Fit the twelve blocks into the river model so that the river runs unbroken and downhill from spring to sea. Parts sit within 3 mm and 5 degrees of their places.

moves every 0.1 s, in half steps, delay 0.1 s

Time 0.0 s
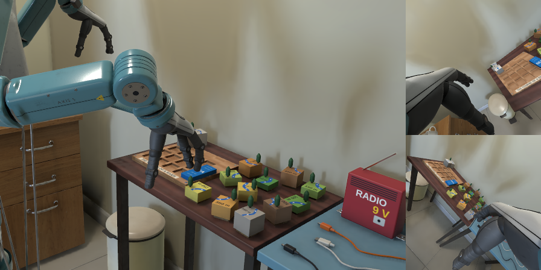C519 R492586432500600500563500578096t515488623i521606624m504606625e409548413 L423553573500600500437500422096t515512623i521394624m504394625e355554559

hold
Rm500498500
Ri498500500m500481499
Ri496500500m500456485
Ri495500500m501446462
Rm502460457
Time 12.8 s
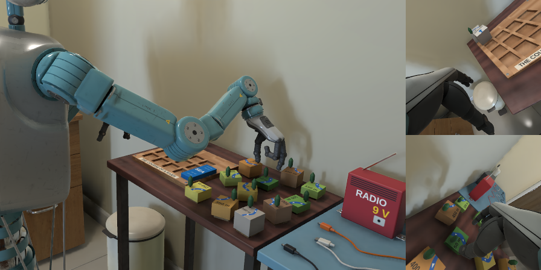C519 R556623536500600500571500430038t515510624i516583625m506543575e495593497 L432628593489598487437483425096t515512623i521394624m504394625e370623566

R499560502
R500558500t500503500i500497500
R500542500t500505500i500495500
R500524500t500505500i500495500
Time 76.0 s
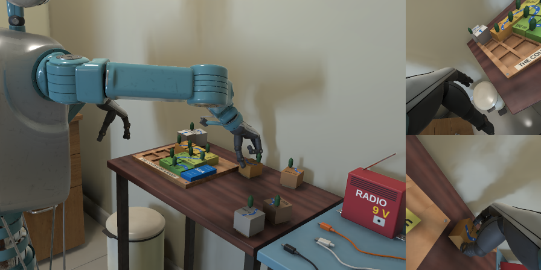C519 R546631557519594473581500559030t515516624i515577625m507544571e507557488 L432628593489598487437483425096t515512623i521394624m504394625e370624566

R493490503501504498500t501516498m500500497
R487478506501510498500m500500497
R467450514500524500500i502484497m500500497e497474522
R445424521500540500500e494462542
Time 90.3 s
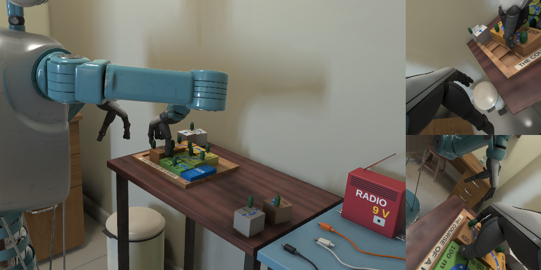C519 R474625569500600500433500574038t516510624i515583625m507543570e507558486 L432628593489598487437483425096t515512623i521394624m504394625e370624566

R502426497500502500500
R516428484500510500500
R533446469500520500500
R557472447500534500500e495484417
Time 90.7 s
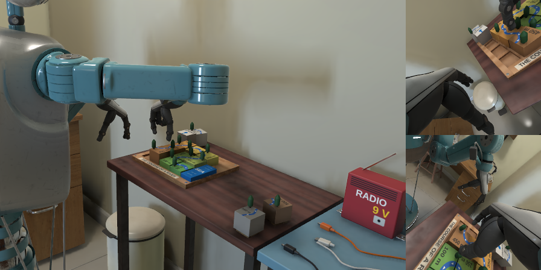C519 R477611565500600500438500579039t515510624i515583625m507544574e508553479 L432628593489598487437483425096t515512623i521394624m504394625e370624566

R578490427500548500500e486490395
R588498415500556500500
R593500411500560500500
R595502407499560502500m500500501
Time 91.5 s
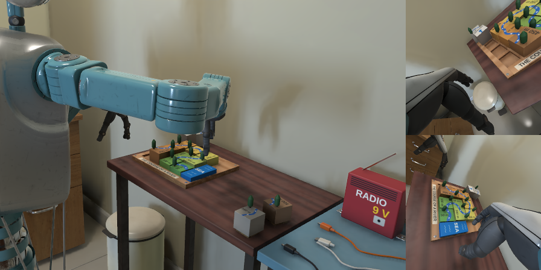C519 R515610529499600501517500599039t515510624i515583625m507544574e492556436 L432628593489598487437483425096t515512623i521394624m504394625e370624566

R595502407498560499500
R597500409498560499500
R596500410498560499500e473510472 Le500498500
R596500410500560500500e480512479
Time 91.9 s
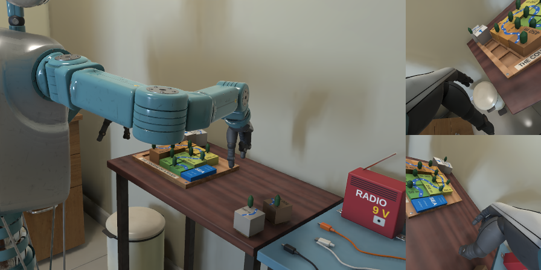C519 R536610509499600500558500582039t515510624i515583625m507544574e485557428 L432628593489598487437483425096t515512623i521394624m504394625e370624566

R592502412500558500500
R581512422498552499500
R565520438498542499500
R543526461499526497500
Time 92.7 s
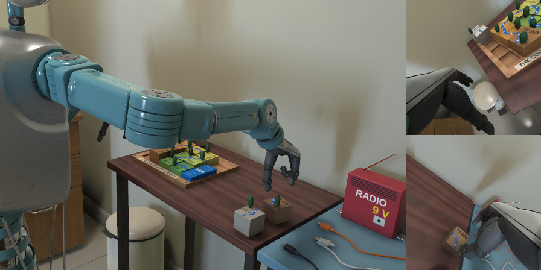C519 R556616490500600500587500549039t515510624i515583625m507544574e484558427 L432628593489598487437483425096t515512623i521394624m504394625e370624566

hold
R498504499
R498512499
R500528500499500502500
R500542500
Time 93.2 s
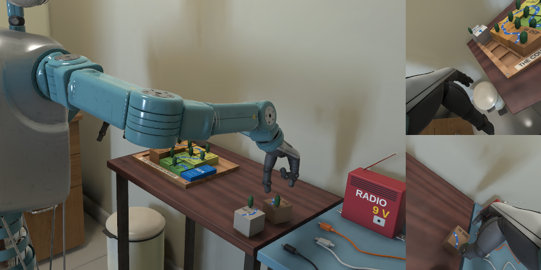C519 R556619490500600500587500549039t515510624i515583625m507544574e484557427 L432628593489598487437483425096t515512623i521394624m504394625e370624566

R500550500
R498548499t500503500i500497500
R499534502t500505500i500495500
R500518500
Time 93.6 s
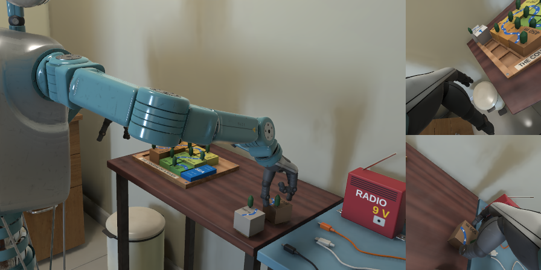C519 R556628490499600500587501549035t515512624i515581625m507544574e486557429 L432628593489598487437483425096t515512623i521394624m504394625e370624566

R500508500t500504500i500495500
R500502500t500504500i500499500
Rt500503500i500496500m500500499
Rt501509499i501491499m500500497
Rt502514498i502484497
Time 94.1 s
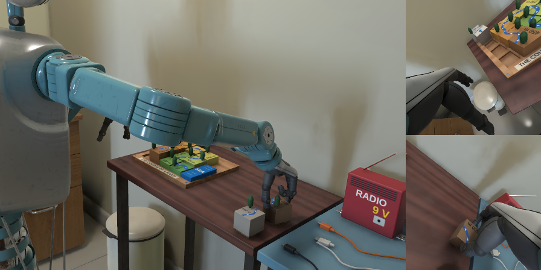C519 R556629490499600500587501549031t515515624i515578626m507544573e486557429 L432628593489598487437483425096t515512623i521394624m504394625e370624566

Rt501515498m500500497
R499498502t501517497i501483497m500500497
R497490505500498500500m500500497
R492476509500490500500m500500497
R476448522500474500500m500500497e488504485
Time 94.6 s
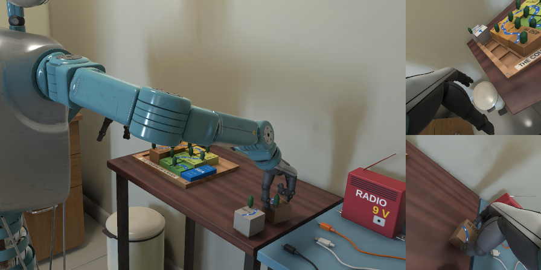C519 R555628490499600500586501550030t515516624i515577625m507544569e486557429 L432628593489598487437483425096t515512623i521394624m504394625e370624566

R461420537500458500500e484504484
R444404554500442500500t501516498m500500497e491504492
R435404565500432500500
R430426569500426500500m500500497
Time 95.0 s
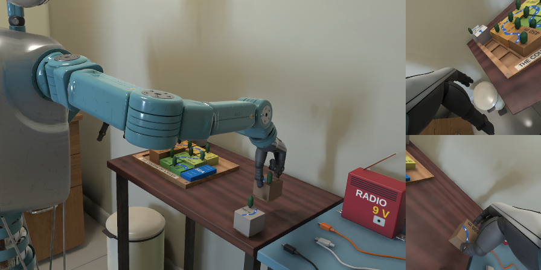C519 R546611499500600500565500576030t515515624i515577625m507544565e484558427 L432628593489599487437483425096t515512623i521394624m504394625e370624566

R429452570500422500500
R429478570502422501500
R428492572502422501500
R426500571499424502500
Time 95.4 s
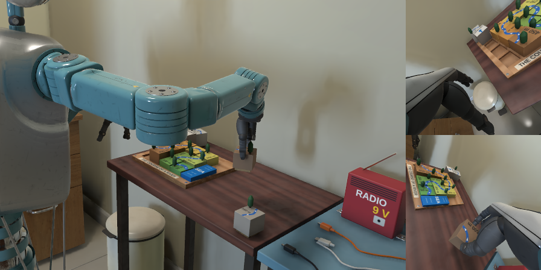C519 R531602514501600500515500599030t515515624i515577625m507544563e489556433 L432628593489598487437483425096t515512623i521394624m504394625e370624566

R429500570499424502500
R429500570502424501500
R429500570502424501500e545482573
R427500569500424500500e543478587
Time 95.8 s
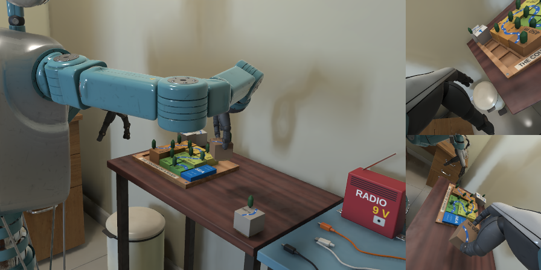C519 R516602529500600500460500592030t515515624i515577625m507544563e499553446 L432628593489598487437483425096t515512623i521394624m504394625e370624566

R430498569500426500500
R430500569500426500500
R430500569500424500500t500517497m500501500
R429500570500424500500
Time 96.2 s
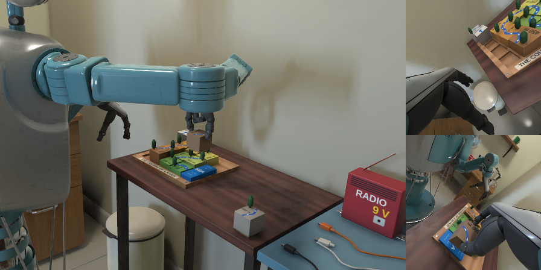C519 R501602543500600500418500557030t515515624i515577625m507544563e506550468 L432628593489599487437483425096t515512623i521394624m504394625e370624566

R429500570500424500500e509488626
R429500570500426500500
R428500568500426500500
R428500568500426500500
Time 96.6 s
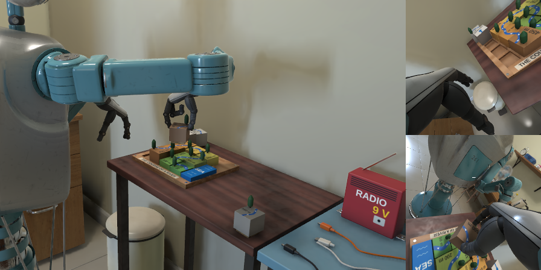C519 R486602558500600500400500504030t514515624i515577625m507545563e506549495 L432628593489599487437483425096t515512623i521394624m504394625e370624566

R429500570500426500500e459498634
R430500569500428500500e447496630
R435502562500432500500e439498616
R449512548500446500500
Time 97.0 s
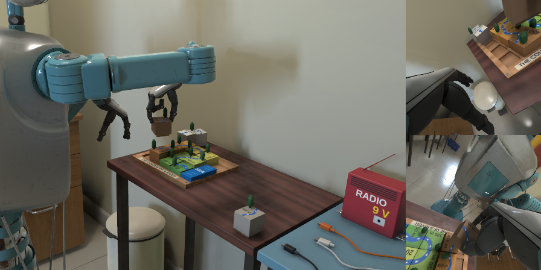C519 R471602573500600500412500452030t514515624i515577625m507545563e496549522 L432628593489598487437483425096t515512623i521394624m504394625e370624566

R465524534503462499500
R481544518503480499500
R493560507500492500500
R499552502
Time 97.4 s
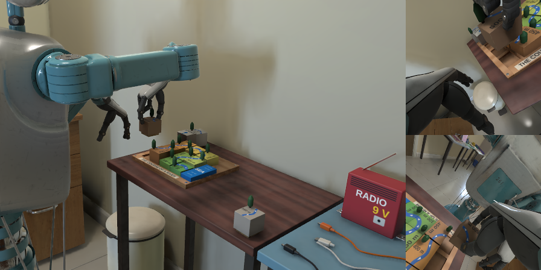C519 R464609579500600500426500432030t514515624i515577625m507545563e490554531 L432628593489599487437483425096t515512623i521394624m504394625e370624566

R500532500
R501514498
hold
hold
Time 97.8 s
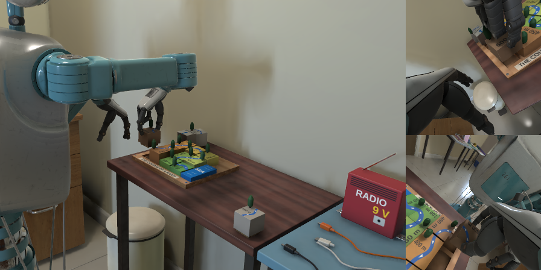C519 R465616579500600500426500432030t514515624i515577625m507545563e490556531 L432628593489598487437483425096t515512623i521394624m504394625e370624566

R500498500
hold
hold
R502506501501498498500
R504514501
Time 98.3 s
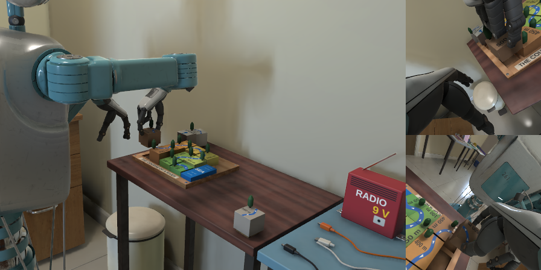C519 R465616579500600500427500432030t514515624i515577625m507545563e490556531 L432628593489598487437483425096t515512623i521394624m504394625e370624566

R503524499e497504505
R500530500
R500528500
R500526500
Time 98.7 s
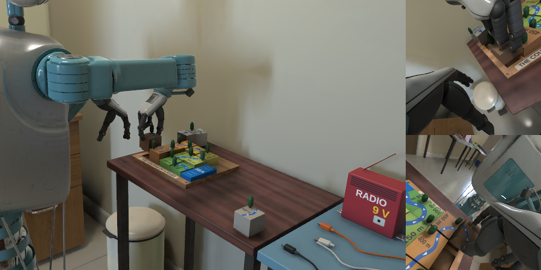C519 R465622579500600500427500432030t514515624i515577625m507545563e489558531 L432628593489598487437483425096t515512623i521394624m504394625e370624566

R502520501
R503514499
R503512499
R503512499
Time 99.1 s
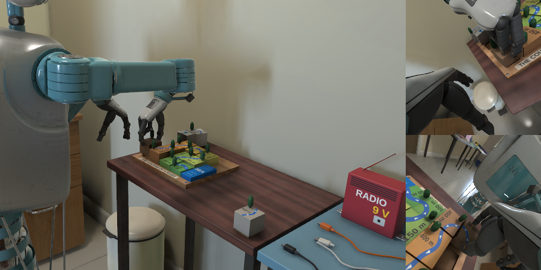C519 R466625579500600500427500432030t514515624i515577625m507545563e489561532 L432628593489598487437483425096t515512623i521394624m504394625e370624566

R500512500
R500510500
hold
hold
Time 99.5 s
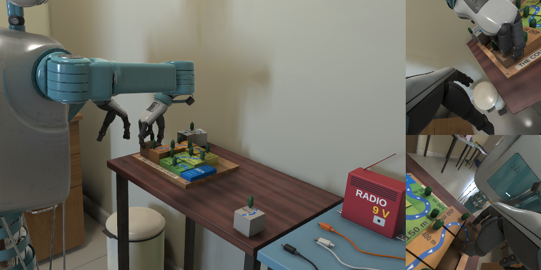C519 R466627579500600500427500432032t514515624i514578625m507545563e488562532 L432628593489598487437483425096t515512623i521394624m504394625e370624566

hold
Rt500508499i501492499
R500498500t500501500i500499500
Rt500499500i500501500
Rt500499500i500501500
Rt500498500i500502500
Rt500497500i500502500
Rt500496500i500504500m500499504
Rm500498507
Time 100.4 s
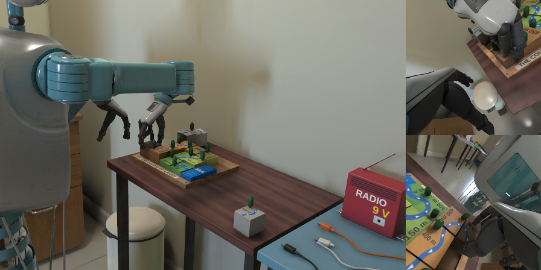C519 R466627579500600500427500432036t514512624i514581625m507545563e488562532 L432628593489598487437483425096t515512623i521394624m504394625e370624566

R500498500t501499500i501502500m500498507
R500490500m500500506
R502476501500502500500m500501504
R507452507500510500500
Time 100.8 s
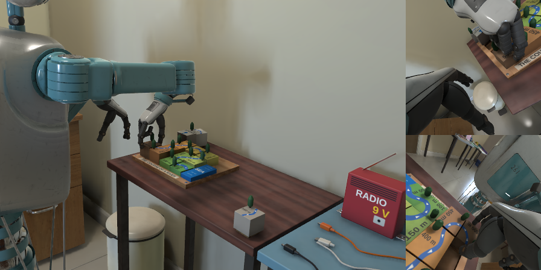C519 R466626579500600500427500432038t515510624i515583625m507543572e489561531 L432628593489598487437483425096t515512623i521394624m504394625e370624566

R516434516502522501500m500500502e509464494
R529436529503540502500
R541450539505554503500
R548472547505564503500
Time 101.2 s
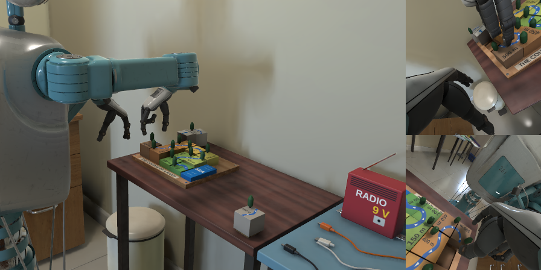C519 R470613584500600502414501449038t515510624i515583625m507543574e491555529 L432628593489599487437483425096t515512623i521394624m504394625e370624566

R550490551506568502500
R552500552508572503500e511500488
R552500552509572501500
R552498552508572498500
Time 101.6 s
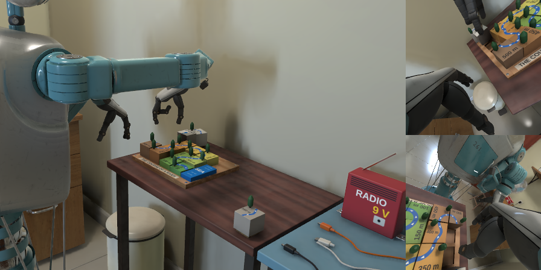C519 R481611594500600506400500497038t515510624i515583625m507543574e493555527 L432628593489598487437483425096t515512623i521394624m504394625e370624566

R552500552508570498500
R552502552508570498500
R549500552507570497500e508492488
R549500552506570494500e506486492
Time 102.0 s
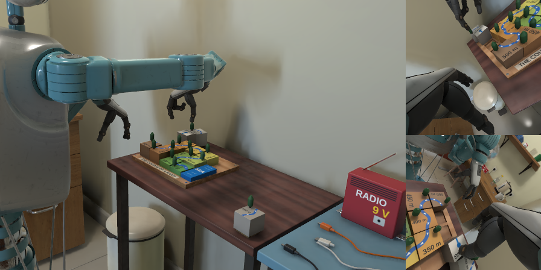C519 R492611605505599510412500547038t515510624i515583625m507543574e494555524 L432628593489598487437483425096t515512623i521394624m504394625e370624566

R548500551506568494500e502486497
R539508543506558494500e501492503
R530512534505544496500e496494507
R517518521502526497500
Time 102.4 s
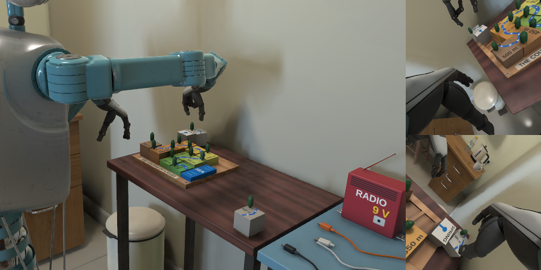C519 R502612615513599509442500581038t515510624i515583625m507543574e494553525 L432628593489598487437483425096t515512623i521394624m504394625e370624566

R509518511501512498500
R502512504501504498500
hold
hold
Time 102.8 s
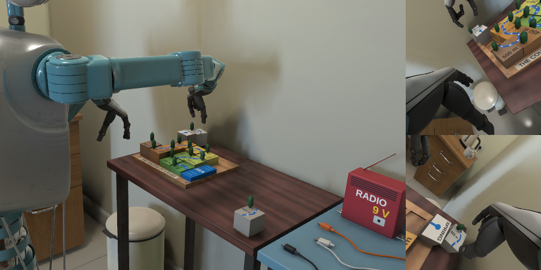C519 R504614617515599509450500586038t515510624i515583625m507543574e494554526 L432628593489598487437483425096t515512623i521394624m504394625e370624566

hold
R500506500
R500514500
R498530499
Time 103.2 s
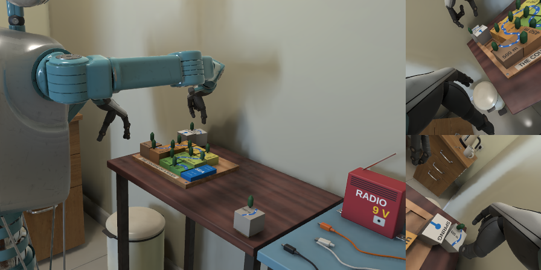C519 R504616617515598509450500586038t515510624i515583625m507543574e493555526 L432628593489598487437483425096t515512623i521394624m504394625e370624566

R500542500
R500550500
R499548502t500503500i500497500
R500534500t500505500i500495500
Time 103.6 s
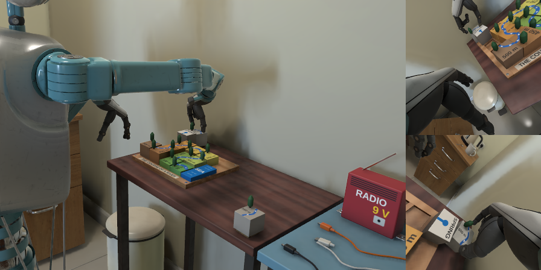C519 R503625617515598509449500586037t515511624i515583625m507543574e492561527 L432628593489598487437483425096t515512623i521394624m504394625e370624566

R500518500i500495500
R500506500t500504500i500495500
Rt500499500i500499500
R500502500t500505500i500495500m500500499
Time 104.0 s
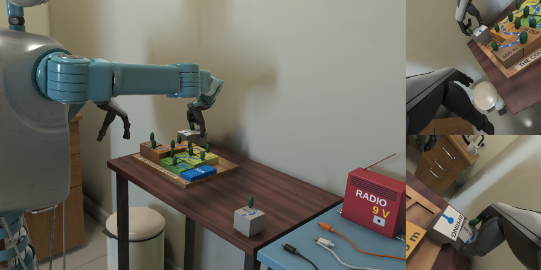C519 R503628617515598509450500586032t515514624i515578625m507543574e492563527 L432628593489598487437483425096t515512623i521394624m504394625e370624566

Rt501511499i501489499m500500497
Rt501516498i501485498
Rm500500497
R500494500t501518497i502484497m500500497
R500484500m500500497
R500460500m500500497
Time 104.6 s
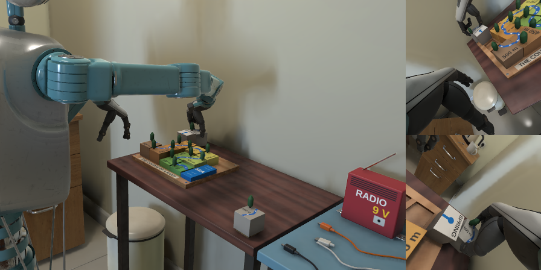C519 R504627617515598509449500586030t515515624i515577625m507543570e492562527 L432628593489598487437483425096t515512623i521394624m504394625e370624566

R500434500t501517497m500500497
R503422499500502500500e507448493
R504432498500504500500i501483497m500500497
R511454491499512502500
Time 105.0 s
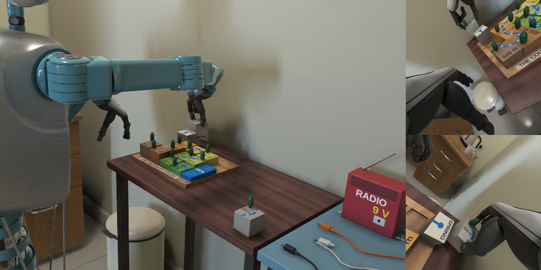C519 R504614617515598509450500587030t515516624i516577625m507543566e494553525 L432628593489599487437483425096t515512623i521394624m504394625e370624566

R525482481499526502500
R541508472500542500500m500501498
R551534464500552500500
R552556462500554500500e512482479
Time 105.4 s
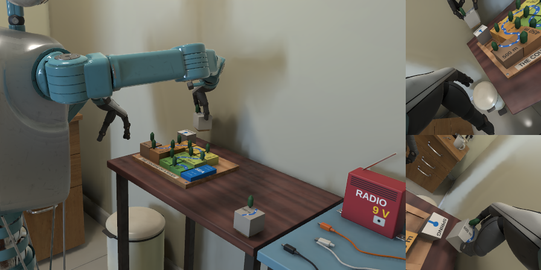C519 R510612612516599505471500596030t515516624i515577625m507544563e498548519 L432628593489598487437483425096t515512623i521394624m504394625e370624566

R546570468500548500500e504496493
R534562477500536500500e502512497
R519542486500520500500e503518499
R509522494500510500500e501514498
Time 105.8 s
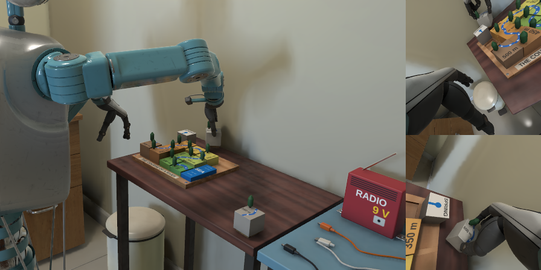C519 R519625606517599499501500600030t515516624i515577625m507544563e499549517 L432628593489598487437483425096t515512623i521394624m504394625e370624566

R501516498e501512498
R500510500e501510498
hold
hold
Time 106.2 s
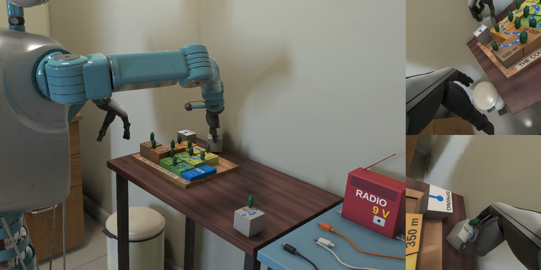C519 R519628606517599499504500600030t515515624i515577625m507544563e499551517 L432628593489598487437483425096t515512623i521394624m504394625e370624566

hold
R500500500t500512498i501487498
Rt500504500i500496500
R500498500t500499500i500501500
Rt500499500i500501500
Rt500499500i500502500
Rt500498500i500502500
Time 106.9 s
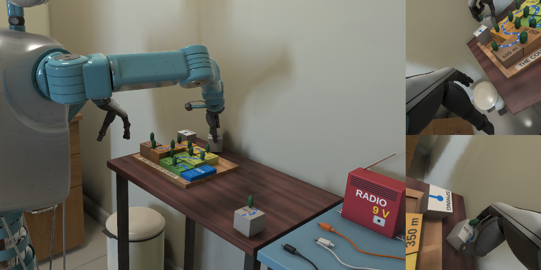C519 R519627605517599499504500600034t515513624i515579626m507544563e499551517 L432628593489598487437483425096t515512623i521394624m504394625e370624566

Rt500496500i500505500m500500502
Ri500504500m500499506
Rt500498500m500498507
Rm500499507
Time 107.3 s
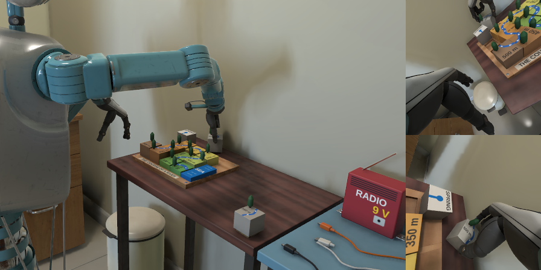C519 R519627605517599499504500600039t515510624i515583626m507543568e499551517 L432628593489598487437483425096t515512623i521394624m504394625e370624566

R500490500m500500505
R501476498m500501504
R502450494500504500500t500501500
R502430482500510500500
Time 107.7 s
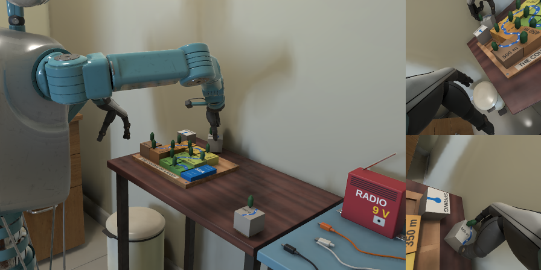C519 R519622605517599499505500600039t515510624i515584626m507543574e499548516 L432628593489598487437483425096t515512623i521394624m504394625e370624566

R506436456501524503500e514448450
R510454427499538504500e524468425
R514476399499552504500e529488406
R518492382502562504500e525494401
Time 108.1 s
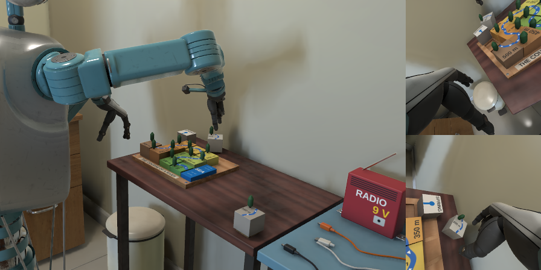C519 R521612591514599495530501595038t515510624i515584626m507544574e504541501 L432628593489598487437483425096t515512623i521394624m504394625e370623566

R518498375502568504500
R519500371502570504500
R519500371502570504500
R519502371502570504500e502524407
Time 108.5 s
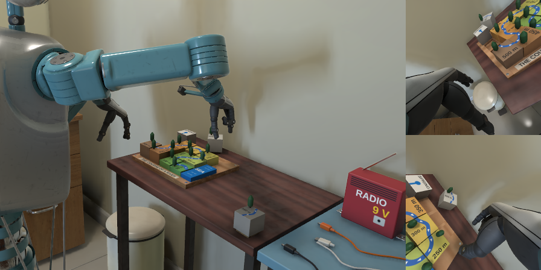C519 R525611564509599492572499569038t515510624i515584626m507544574e506541480 L432628593489598487437483425096t515512623i521394624m504394625e370624566

R519502371501570506500
R520502369502570504500
R518502368503568502500
R518502368503568502500
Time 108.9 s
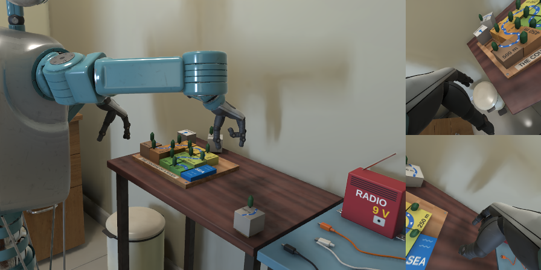C519 R528611536503600493597499526038t515510624i515584626m507544574e504547461 L432628593489598487437483425096t515512623i521394624m504394625e370623566

R518502368502570504500
R518502368502570501500
R518504368502570501500
R518502368502570501500
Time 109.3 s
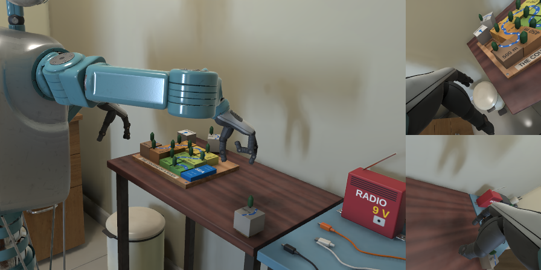C519 R532611509500600497597500476038t515510624i515584626m507544574e498553444 L432628593489598487437483425096t515512623i521394624m504394625e370623566

R517502370503568499500
R517504374503566499500
R515508387501558498500e461530457
R512512410500548500500
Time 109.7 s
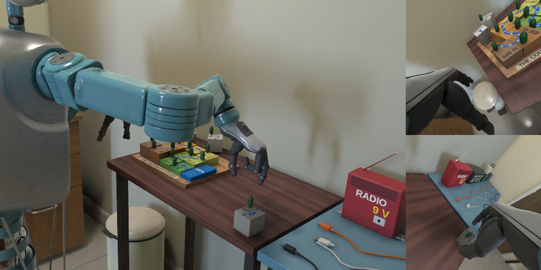C519 R535612483500600500576500435038t515510624i515584626m507544574e489559432 L432628593489598487437483425096t515512623i521394624m504394625e370624566

R506518444500530500500
R503520471500514500500
R501514488498506499500
hold
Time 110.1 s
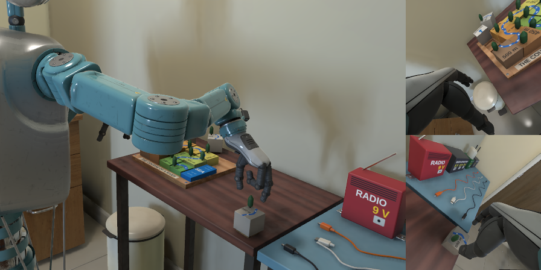C519 R536615475500600500565500424038t515510624i515584626m507544574e486561429 L432628593489598487437483425096t515512623i521394624m504394625e370624566

hold
hold
R498500492499498502500
R497500479498498503500
R491500448494498508500
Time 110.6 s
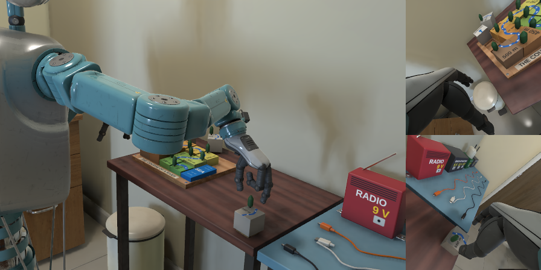C519 R536615473499600499565500424038t515510624i515584626m507544574e485561428 L432628593489598487437483425096t515512623i521394624m504394625e370624566

R486500421489498512500
R484500405487496513500
R483500410487496513500
R488500435491498511500
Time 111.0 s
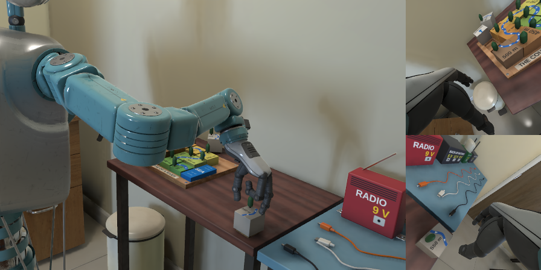C519 R533615457491599492567500426038t515510624i515584626m507544574e475564420 L432628593489598487437483425096t515512623i521394624m504394625e370624566

R494502465
R497502486498500503500
hold
hold
